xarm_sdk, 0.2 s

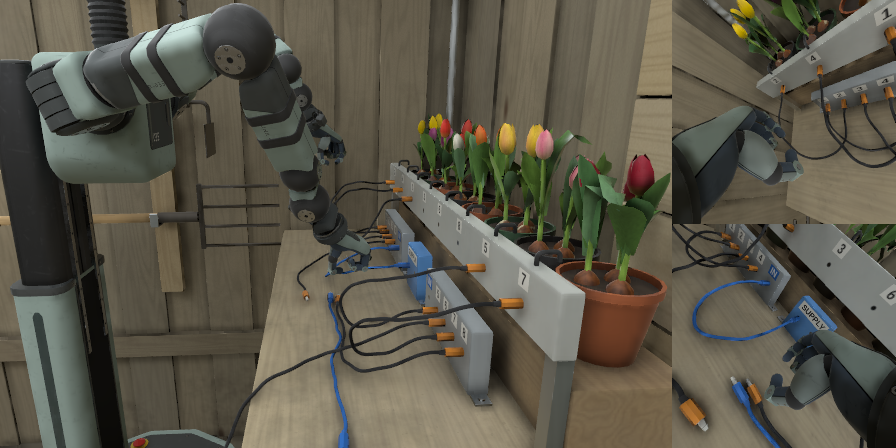R 499 -90 862, -8 24 -97, 94 34 1, 13, tips 14 22 90, 14 57 92, 5 37 62, -9 34 56. L 484 261 1031, 0 0 -100, -77 -64 0, 12, tips 14 -22 90, 14 -57 91, 6 -37 63, -8 -34 55. Base. Camera 429 -961 1198, 5 96 -26, 100 -6 -1
right.set_servo_cartesian([499.4, -90.4, 861.7, 179.6, -14.7, 109.8])
right.set_gripper_position(132)
right.move_thumb(13.7, 21.8, 90.1)
right.move_index(14.2, 57.3, 91.6)
right.move_middle(5.0, 36.5, 62.2)
right.move_ring(-8.7, 33.9, 55.8)
left.set_servo_cartesian([483.8, 261.4, 1030.9, 180.0, -0.1, -50.0])
left.set_gripper_position(127)
left.move_thumb(13.9, -22.3, 90.3)
left.move_index(14.2, -57.2, 91.3)
left.move_middle(5.6, -36.7, 62.7)
left.move_ring(-8.3, -33.5, 55.1)
base.move(0.0, 0.0, 0.0)

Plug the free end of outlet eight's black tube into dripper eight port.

right.set_servo_cartesian([491.5, -101.6, 849.8, 179.5, -18.9, 101.6])
right.set_gripper_position(135)
right.move_thumb(13.8, 21.1, 90.3)
right.move_index(14.0, 57.1, 91.6)
right.move_middle(5.2, 36.9, 62.0)
right.move_ring(-8.7, 34.1, 55.3)
left.set_servo_cartesian([483.8, 261.6, 1030.9, 180.0, -0.2, -50.0])
left.set_gripper_position(128)
left.move_thumb(13.8, -22.4, 90.3)
left.move_index(14.5, -57.7, 91.3)
left.move_middle(5.6, -36.7, 62.8)
left.move_ring(-8.3, -33.8, 55.0)
base.move(0.1, 0.0, 0.0)
